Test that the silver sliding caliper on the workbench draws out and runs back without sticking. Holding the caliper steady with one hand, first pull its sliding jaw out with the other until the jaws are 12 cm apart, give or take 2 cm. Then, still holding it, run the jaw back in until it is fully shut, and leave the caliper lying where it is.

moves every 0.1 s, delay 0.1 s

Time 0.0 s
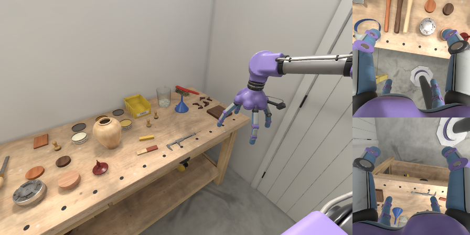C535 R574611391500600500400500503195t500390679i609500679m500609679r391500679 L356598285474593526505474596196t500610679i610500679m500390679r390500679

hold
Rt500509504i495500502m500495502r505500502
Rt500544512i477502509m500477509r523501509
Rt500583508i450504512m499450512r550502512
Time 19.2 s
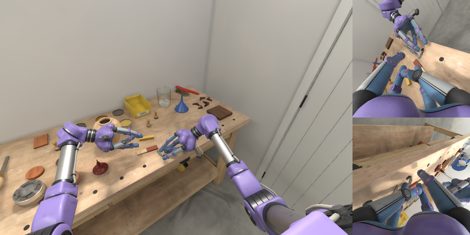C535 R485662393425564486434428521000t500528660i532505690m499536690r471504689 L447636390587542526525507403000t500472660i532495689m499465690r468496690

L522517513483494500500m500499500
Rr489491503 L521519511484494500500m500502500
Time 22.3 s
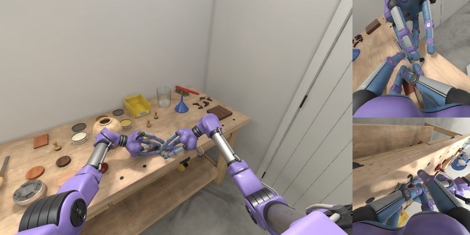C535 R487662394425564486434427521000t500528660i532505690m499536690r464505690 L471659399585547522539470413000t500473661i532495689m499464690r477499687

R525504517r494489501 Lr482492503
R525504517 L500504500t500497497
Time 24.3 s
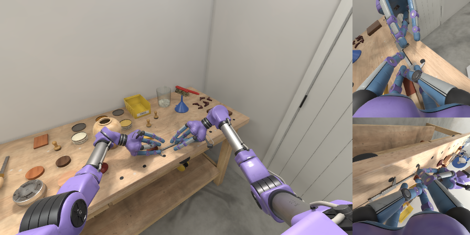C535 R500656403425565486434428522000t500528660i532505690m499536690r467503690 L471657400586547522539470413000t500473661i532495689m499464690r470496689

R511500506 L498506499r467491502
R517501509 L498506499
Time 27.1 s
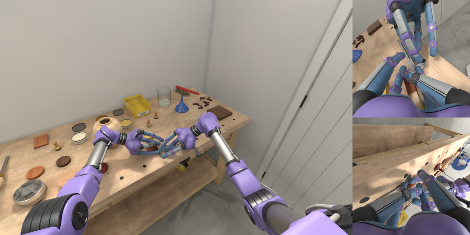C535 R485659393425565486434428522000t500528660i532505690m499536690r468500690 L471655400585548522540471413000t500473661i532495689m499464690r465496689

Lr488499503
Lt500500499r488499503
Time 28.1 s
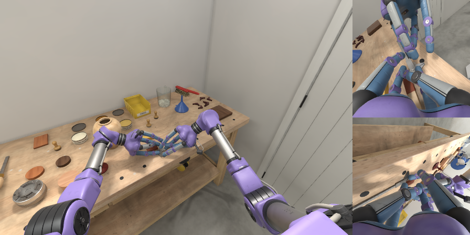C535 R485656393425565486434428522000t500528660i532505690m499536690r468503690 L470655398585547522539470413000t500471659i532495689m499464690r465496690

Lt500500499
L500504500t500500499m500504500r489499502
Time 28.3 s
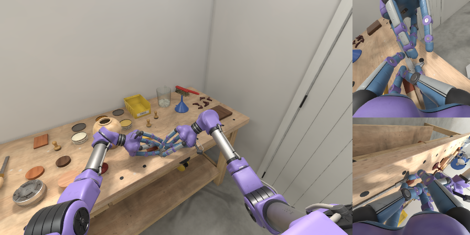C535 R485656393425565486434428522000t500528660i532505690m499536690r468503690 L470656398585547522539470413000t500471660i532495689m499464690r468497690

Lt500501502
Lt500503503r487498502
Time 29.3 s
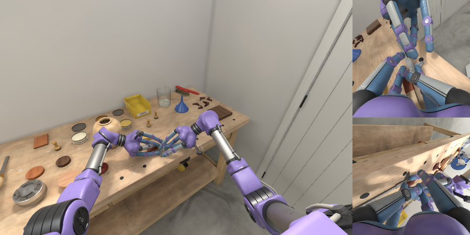C535 R485658393425565485434428522000t500528660i532505690m499536690r468503690 L470657398585548522539470413000t500472660i532495689m499463691r470497689

R493511496 Lt500499499
R490507494 Lt500500499r487496502
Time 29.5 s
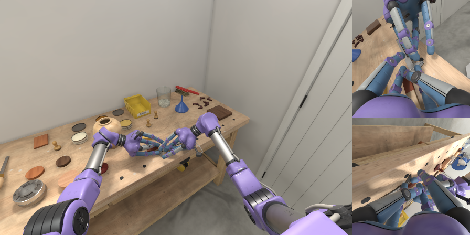C535 R485661393425565485434428522000t500528660i532505690m499536690r468503690 L470657398585548522539470413000t500472660i532495689m499463691r470498690

R490504495r498499500 Lt500498498
R492503496 Lt500498498m500502499r487495502
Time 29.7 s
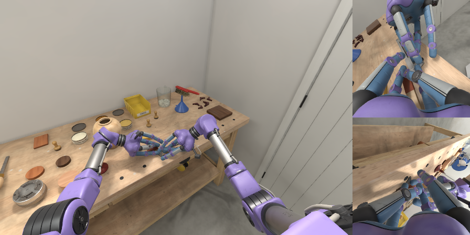C535 R482662391425565486434428521000t500528660i532505690m499536690r469505690 L470657398585548522539470413000t500473661i532495689m499464690r470498690

R494502496 L501504500t500497498r484495502
R495503497 L500504499t500498498r482496503
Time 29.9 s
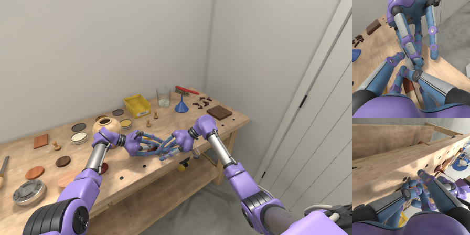C535 R481662391425565486434428521000t500528660i532505690m499536690r469505689 L470657398585548522539470413000t500473660i532495689m499465690r471497689

R496503498r499497500 Lm500499500
R500501500 L501505499t500500499m500498501r481497503
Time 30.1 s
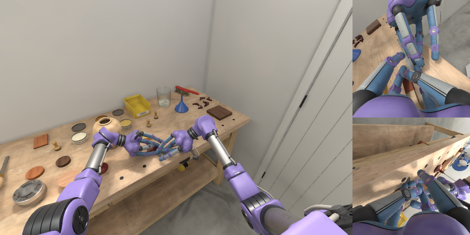C535 R481662390425565487434428521000t500528660i532505690m499536690r468505689 L470657398585548522539470413000t500472660i532495689m499465690r471496689

R506497503 Lt500497497
R510492506r500497500 Lt500497498
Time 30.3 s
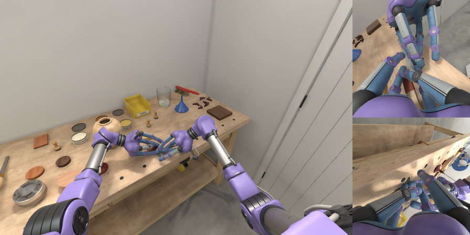C535 R481662390425565486434428521000t500528660i532505690m499536690r467505689 L470657398585548522540470413000t500472659i532495689m499463690r471496689

R510485506 L501504500t500498499m500503500r479496503
R506484504r501501500 Lt500497498
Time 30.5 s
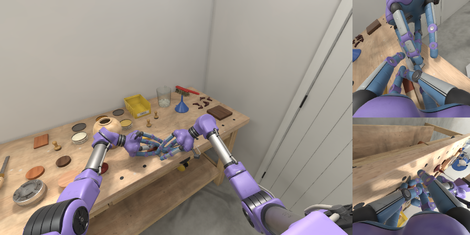C535 R483661391425565486434428522000t500528660i532505690m499536690r467502689 L470657398585548522539470413000t500471659i532495689m499461691r471496689

Lt500499499m500505499r479496503
Lt500499499m500507499r480496503
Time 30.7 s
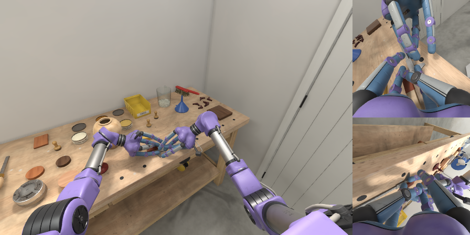C535 R484657392425565486434428522000t500528660i532505690m499536690r467502689 L470657398585548522539470413000t500471659i532495689m499461691r470497689

R500500500 Lr481496503
Lm500506499r482496503
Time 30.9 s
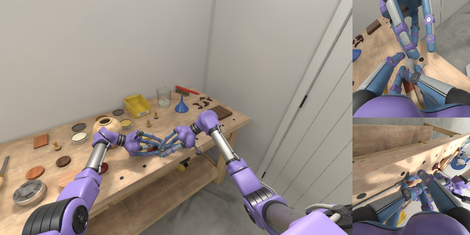C535 R484657392425565486434428522000t500528660i532505690m499536690r468503690 L470657398585548522539470413000t500471659i532495689m499462691r470497689

L500503498
L500498498500500499500t500499499m500506498
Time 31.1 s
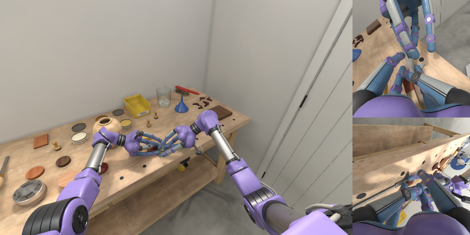C535 R484656392425565486434428522000t500528660i532505690m499536690r468503689 L470657398585548522539470413000t500471660i532495689m499461691r470497689

R499500500 L496491496500500497500
R496500499 L488482491501500495500m500504499r483498503
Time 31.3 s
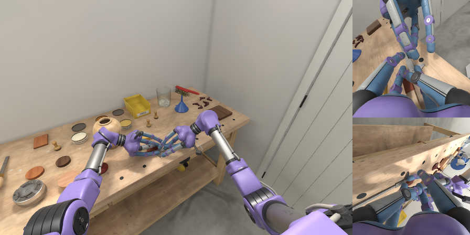C535 R484656392425565486434428522000t500528660i532505690m499536690r468503689 L470656398585547522539470413000t500471660i532495689m499463691r468495689

R490499497 L481478485501500494500t500500499m500502499r489499502
R482499494 L478479479501500494500m500501500r504502500
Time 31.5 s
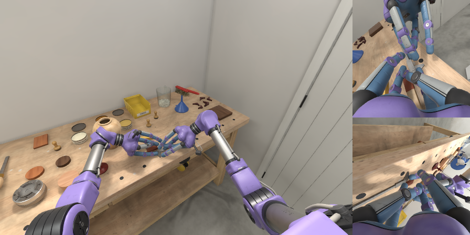C535 R483656392425565485434428522000t500528660i532505690m499536690r468503689 L467653396587544523539469413000t500471659i532495689m499464690r455493691

R476499492 L476483475501500495500r513503498
R475500491 L476486473501501496500t500503503r516503498
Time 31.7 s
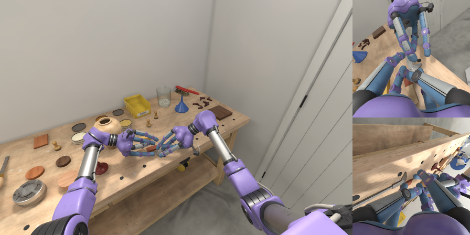C535 R480656391425565485434428522000t500528660i532505690m499536690r468503689 L463648392588541523538469413000t500471659i532495689m499464690r452493692

R475503491 L478486474501501496500t500504504r511502498
R477507491 L482488478501501496500
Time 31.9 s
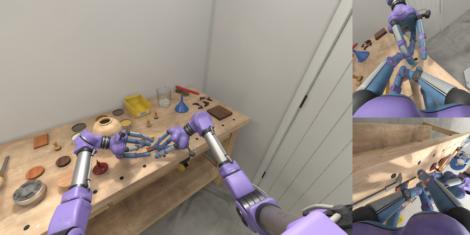C535 R475656389425565485434428522000t500528660i532505690m499536690r468503689 L458645387589539524537469413000t500472660i532495689m499463690r462495691

R483511494 L487491483t500500499m500503499
R496516499 L492494489t500496496m500504499
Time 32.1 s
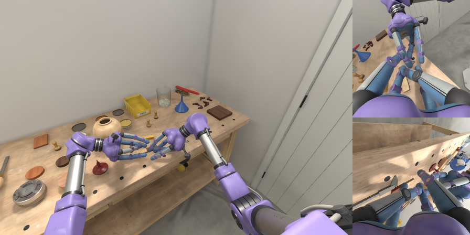C535 R469657387425565485434428522000t500528660i532505690m499536690r468503689 L454642382590536524536468412000t500475662i532495689m499464690r468496690

R507516504 L496497494t500492494m500503500
R511509508 L498499498t500495496m500502500
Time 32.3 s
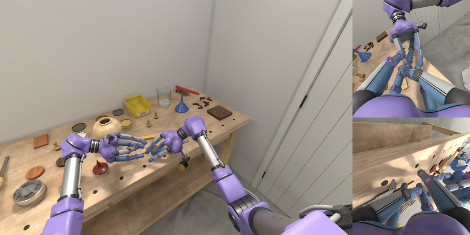C535 R468661387425565485434428522000t500528660i532505690m499536690r468503689 L452641379590536524536468412000t500474661i532495689m499465690r468496689

R514503511 Lt500497497
R517501514 Lt500498498m500505499
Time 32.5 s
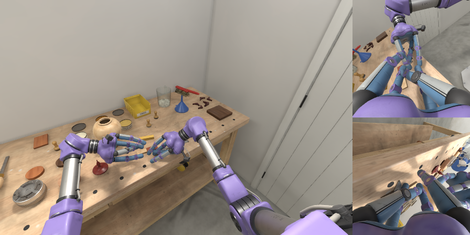C535 R470663388425565485434428522000t500528660i532505690m499536690r470506689 L451640379590535524536468412000t500472660i532495689m499463691r468496689

R521501517r496496501 L500500500t500499499m500504499
R523501519 Lt500496497
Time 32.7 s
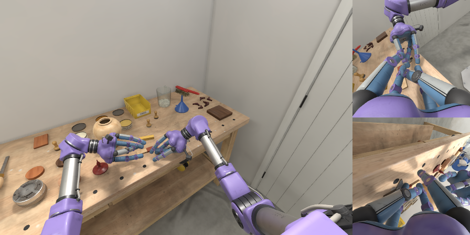C535 R474663391425565485434428521000t500528660i532505690m499536690r471506689 L451640379591535524535468412000t500473660i532495689m499464691r468496689

R522501518r495495502 Lt500499499
R519501516r495494502
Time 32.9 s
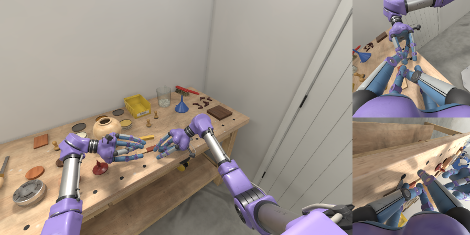C535 R478663395425565485434428521000t500528660i532505690m499536690r471506689 L451640379591535524535468412000t500473661i532495689m499464690r468496689

R515501513r495494502 Lt500499498
R510501508r494493501 Lt500499499m500503499
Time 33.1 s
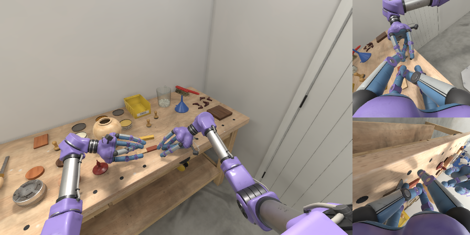C535 R482663398425564485434428521000t500528660i532505690m499536690r471506689 L451640379591535524535468412000t500473661i532495689m499464690r468496689

R505500504r490493502 Lt500500499
R498497499 Lt500498498
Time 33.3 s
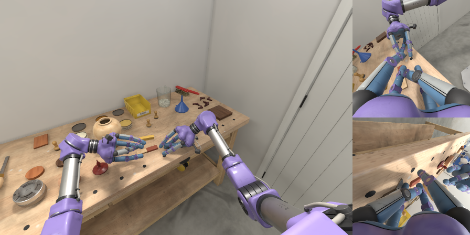C535 R485663400425564485434428521000t500528660i532505690m499536690r470506690 L451640379591535524535468412000t500473661i532495689m499464690r468496689

R494489496r493493501 Lm500501500
R495475495r493495501 Lt500497498m500501500
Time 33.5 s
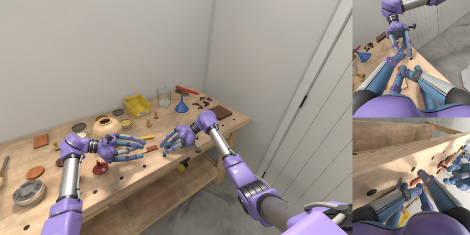C535 R485662400425564486434428521000t500528660i532505690m499536690r468503690 L451640379591535524535468412000t500473660i532495689m499465690r468496689

R501464494r501501499
R511461491r504504499
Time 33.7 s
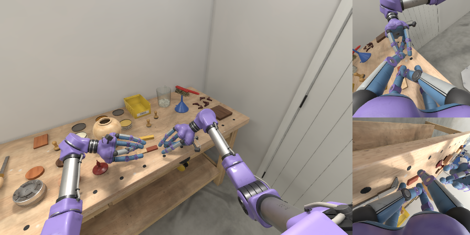C535 R483657399425565486434428522000t500528660i532505690m499536690r463499691 L451640379591535524535468412000t500472660i532495689m499464690r468496689

R519463488r505505499 Lt500499499
R523465486
